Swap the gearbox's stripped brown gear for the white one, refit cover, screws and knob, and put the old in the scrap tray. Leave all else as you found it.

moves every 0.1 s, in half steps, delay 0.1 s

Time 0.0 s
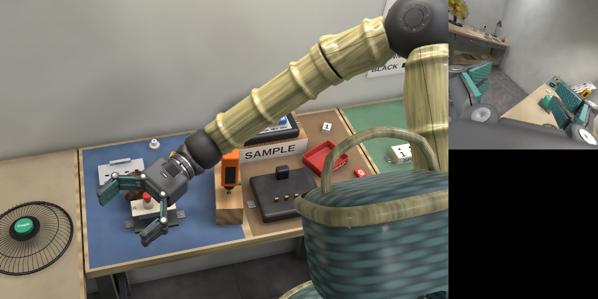C546 R453699394433509426426483565112e585618436

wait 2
R499504502501502498500
R497512503502504494500e505506505
R497522505503506490500e510512511
R497530510502508486500e511516513
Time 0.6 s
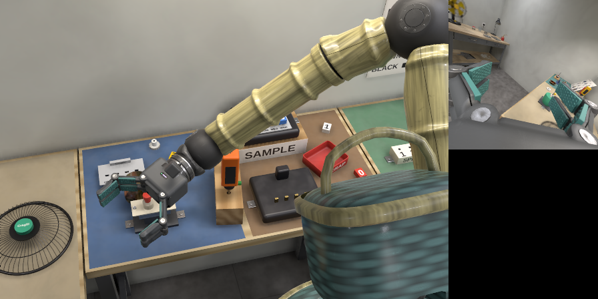C546 R453702395432513428427485567112e586619437

R496536514503510482500e514518516
R495540517505514481500e518520517
R494546523506518479500e520524520
R497550528506522477500e522526520
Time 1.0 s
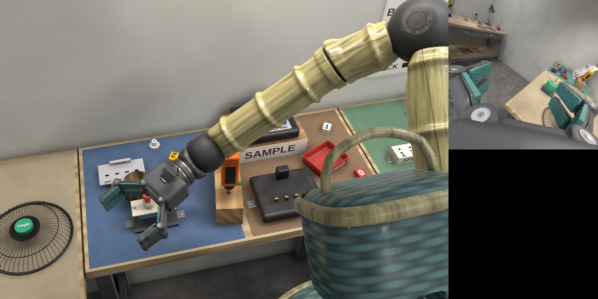C546 R452710398428524435432494573112e589624441

R497552534507524475500e526528521
R498554541505528474500e527534524
R499554545506532477500e527534524
R503552552506534477500e529536522
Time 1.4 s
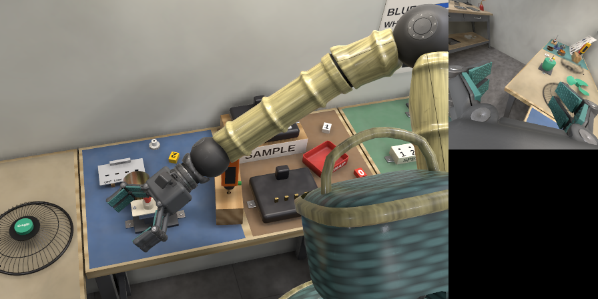C546 R451722407422540452448502586112e595631446

R506548557506536479500e531538523
R507542562505538483500e531538523
R508536564506540485500e530538520
R511532567505542487500e530538518
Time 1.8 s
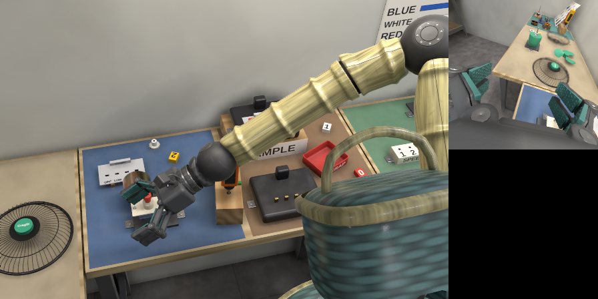C546 R452731420418552476474504597112e601640451

R513528568505542489500
R516518566504540493500
R517516562503538495500e527538515
R520512559502536499500e524534512
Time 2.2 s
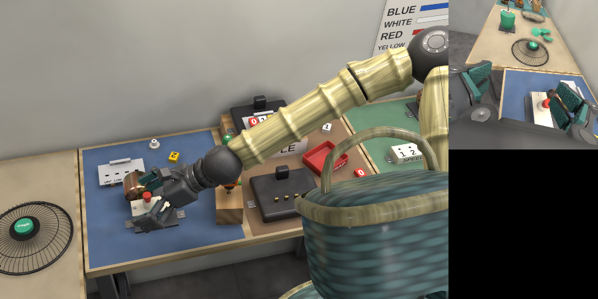C546 R456736435418558502504502600112e607647455

R519508553504532501500
R517504546504528501500
R515502537502524501500e513518505
R513500530502520501500
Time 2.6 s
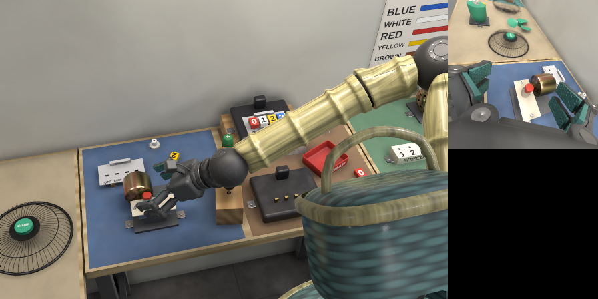C546 R460738445420557520525501597112e612653457

R509498521502514501500
R505500512502508501500
R503500505
R499500502500502500500
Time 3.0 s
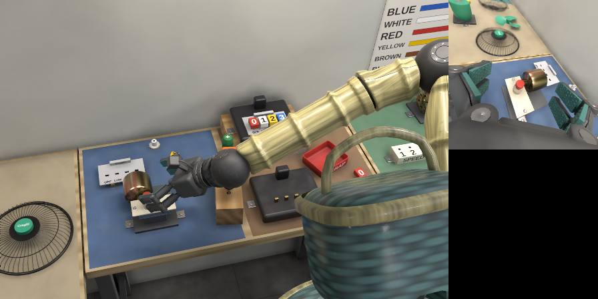C546 R461738448422556526532500595112e613655457

hold
hold
hold
R501500498
hold
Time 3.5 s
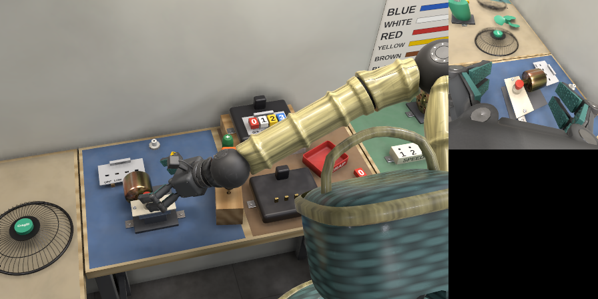C546 R461738448422556527532500595112e613655457

hold
hold
R491508502500500500476
R484516504500500500460
R481522503500500500460
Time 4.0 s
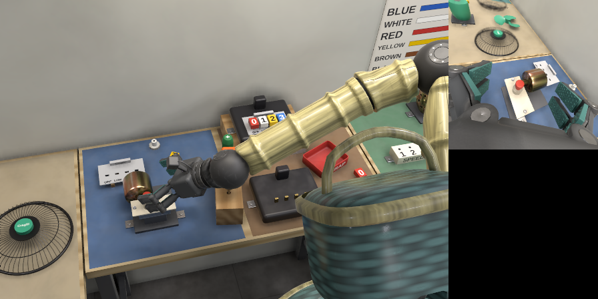C546 R460739449422557527532500595098e611656458

R481522503500500500460
R483520504500500500467
R482520506
R482522506
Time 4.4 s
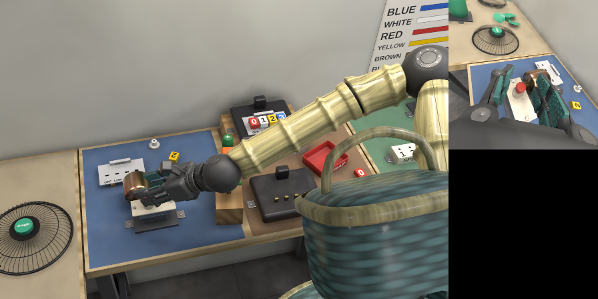C546 R456744450422557527532500595043e607661460

R483520504
R489512501
hold
hold
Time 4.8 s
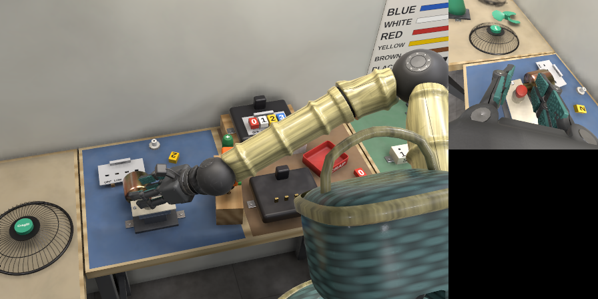C546 R453747450422557527532500595044e604663461

R502500501500500500460
R500500500500500500460
R500500500500500500460
R499500498500500500475
